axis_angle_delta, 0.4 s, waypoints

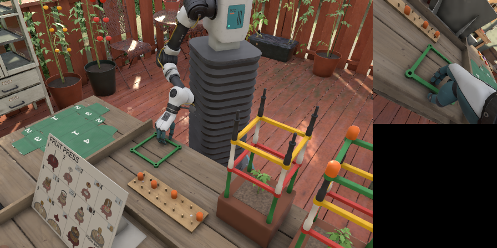R 266 -410 15, 0 0 -100, 53 -85 0, 31, tips 14 24 125, 24 70 126, 6 70 125, -10 40 66, -21 39 59. Base. Camera 1276 -650 869, -76 26 -59, 32 95 0

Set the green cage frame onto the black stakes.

position: 0.0 0.0 -0.2; rotation: 0.95 -0.22 0.22 0.3; gripper: 1.9; thumb: 0.1 0.6 0.0; index: 0.0 -0.6 0.0; middle: 0.1 -0.5 0.0; ring: 0.0 0.0 -0.1; little: 0.0 0.0 0.0
base: 0.0 0.0 0.0
